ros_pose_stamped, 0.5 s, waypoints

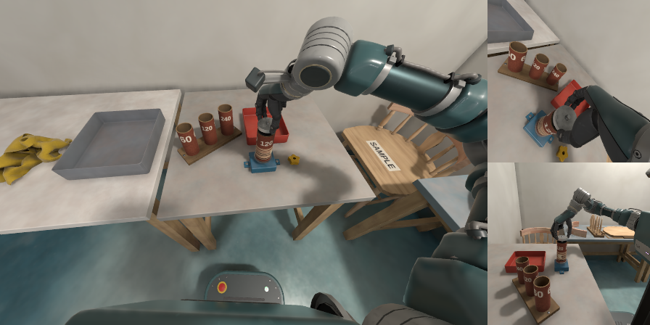R 497 -55 194, -1 0 -100, 92 39 -1, 47, tips 15 16 124, 24 77 126, 6 79 125, -10 41 58, -21 40 53. Base. Camera 128 -1 488, 61 2 -79, 3 -100 0
pose: {position: {x: 0.4974, y: -0.0553, z: 0.1942}, orientation: {x: -0.553, y: -0.833, z: 0.001, w: 0.004}}
gripper: {position: 0.0470}
thumb: {thumb_x: 0.0153, thumb_y: 0.0156, thumb_z: 0.1243}
index: {index_x: 0.0236, index_y: 0.0766, index_z: 0.1256}
middle: {middle_x: 0.0063, middle_y: 0.0785, middle_z: 0.1252}
ring: {ring_x: -0.0096, ring_y: 0.0407, ring_z: 0.0578}
little: {little_x: -0.0212, little_y: 0.0395, little_z: 0.0529}
base: {forward: 0.0000, left: 0.0000, turn_left: 0.000}

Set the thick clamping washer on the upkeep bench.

pose: {position: {x: 0.4971, y: -0.0450, z: 0.2477}, orientation: {x: -0.553, y: -0.833, z: 0.001, w: 0.004}}
gripper: {position: 0.0318}
thumb: {thumb_x: 0.0162, thumb_y: 0.0333, thumb_z: 0.1213}
index: {index_x: 0.0227, index_y: 0.0671, index_z: 0.1243}
middle: {middle_x: 0.0061, middle_y: 0.0690, middle_z: 0.1232}
ring: {ring_x: -0.0106, ring_y: 0.0424, ring_z: 0.0561}
little: {little_x: -0.0212, little_y: 0.0406, little_z: 0.0519}
